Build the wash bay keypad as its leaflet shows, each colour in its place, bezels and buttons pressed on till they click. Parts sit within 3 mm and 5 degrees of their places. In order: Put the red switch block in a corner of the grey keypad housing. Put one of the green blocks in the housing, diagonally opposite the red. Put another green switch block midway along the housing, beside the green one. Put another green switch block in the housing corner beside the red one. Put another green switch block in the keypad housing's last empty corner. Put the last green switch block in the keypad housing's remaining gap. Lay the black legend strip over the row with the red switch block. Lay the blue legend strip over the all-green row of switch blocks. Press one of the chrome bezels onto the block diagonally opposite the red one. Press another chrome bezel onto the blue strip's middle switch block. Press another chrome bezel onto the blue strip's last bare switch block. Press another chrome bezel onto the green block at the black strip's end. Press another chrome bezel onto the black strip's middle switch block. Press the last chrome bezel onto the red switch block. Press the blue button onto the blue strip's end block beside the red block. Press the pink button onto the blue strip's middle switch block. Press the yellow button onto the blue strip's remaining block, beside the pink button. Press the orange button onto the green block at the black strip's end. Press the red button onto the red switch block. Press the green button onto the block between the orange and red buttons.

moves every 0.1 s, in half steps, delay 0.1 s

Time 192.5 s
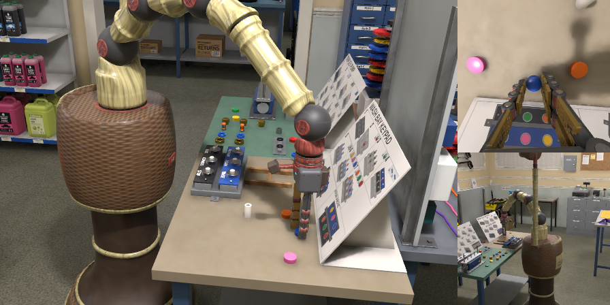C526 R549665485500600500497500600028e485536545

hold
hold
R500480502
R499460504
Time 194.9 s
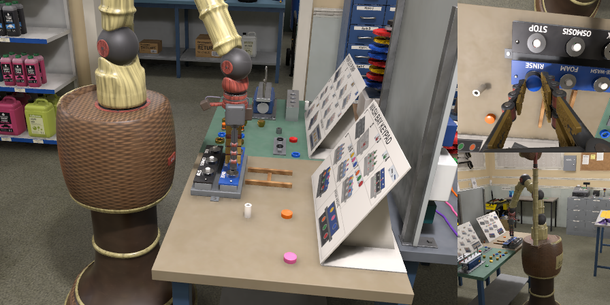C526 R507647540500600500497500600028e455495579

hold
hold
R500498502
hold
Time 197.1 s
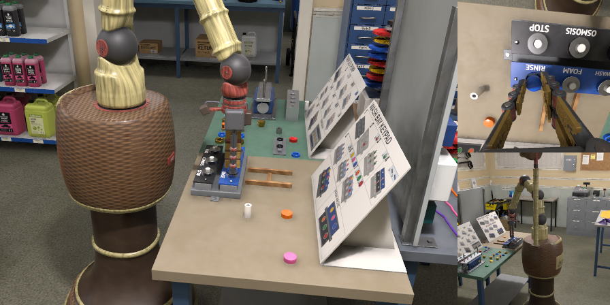C526 R507650540500600500497500600028e457497577

hold
hold
R499492504500500498510
R499492504500500498508
hold
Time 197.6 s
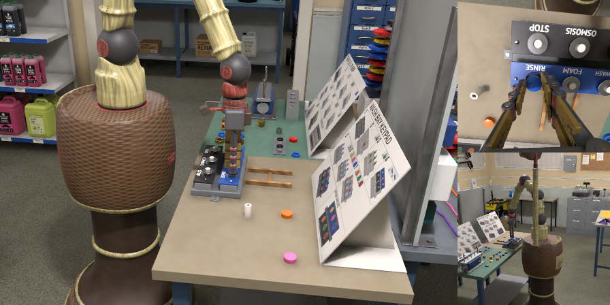C526 R507650540500600500497500600028e457497577

hold
hold
hold
hold
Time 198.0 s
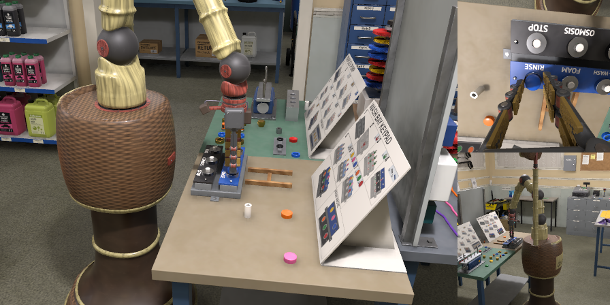C526 R507650540501600500497500600036e456496578

hold
hold
R498478501
R501460496500500500505
R512450468500506500500
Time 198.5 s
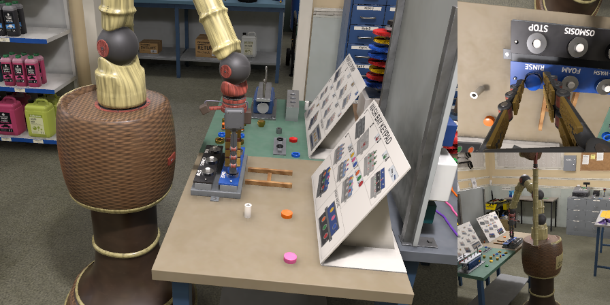C526 R507649540500600500497500600036e456496578

R526460438500512500500
R537482408500516500500
R545504396500518500500
R545514387500520500500
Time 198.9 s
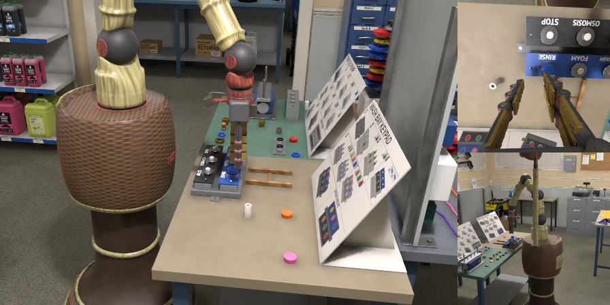C526 R511641529501600500504500600039e456496575

R544514389500520500500
R544512391498520500500
R544512391498520500500
R546510392496520499500
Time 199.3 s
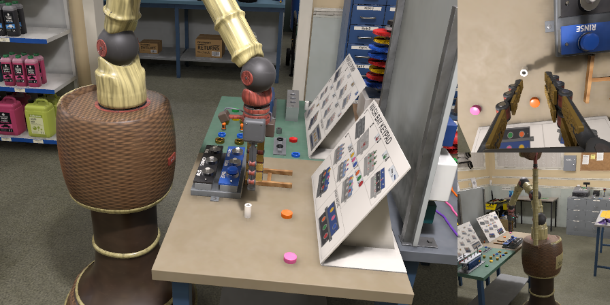C526 R521645507500600501517499598041e464506561

R546512390496520499500
R546512392496520499500
R546512392498520500500
R545512396499520498500
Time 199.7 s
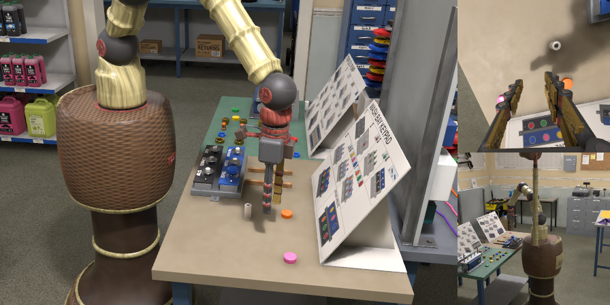C526 R530648484499600501531499595041e471519548

R543512402499518498500
R533508419496516499500
R525504442496510499500
R513500472496506499500
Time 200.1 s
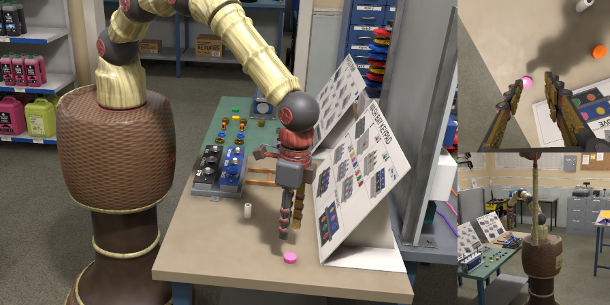C526 R538650466500600502542499591041e477535536

hold
hold
R497494503
hold
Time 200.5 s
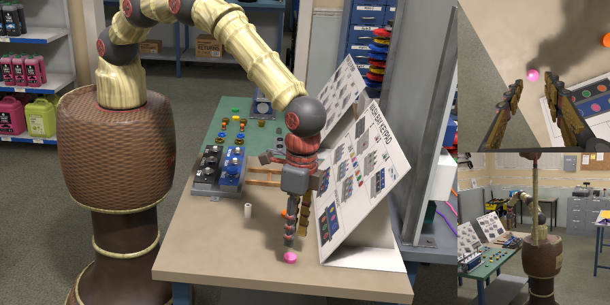C526 R540651461499600500545500589041e478538534

hold
R498516501
R498532501
R497548503
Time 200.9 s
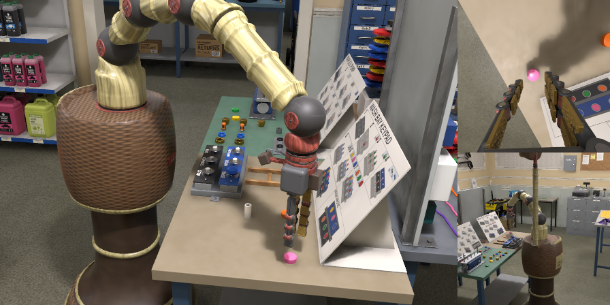C526 R540652460500600500545500589041e478539534

R500544502
R498538501
R498528501500500498460
R498514501
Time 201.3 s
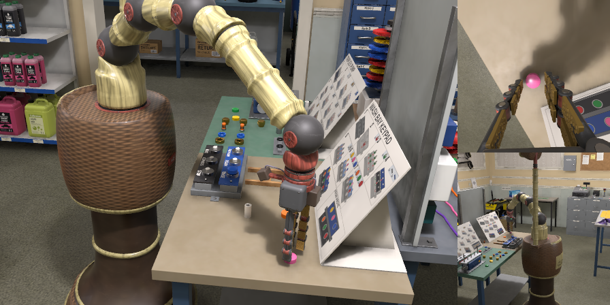C526 R540662460499600500545500589041e480544532

R497506503
R498498501498500500500
hold
hold
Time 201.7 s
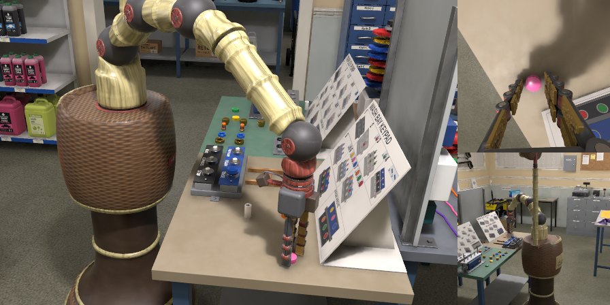C526 R540664460500600500545500589039e480546532

R499496504
hold
hold
hold
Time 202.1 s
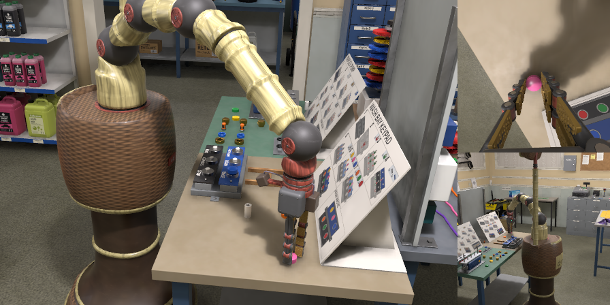C526 R540664460500600500545500589028e480546532

hold
hold
R497496503
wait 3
R498476501
R497454505
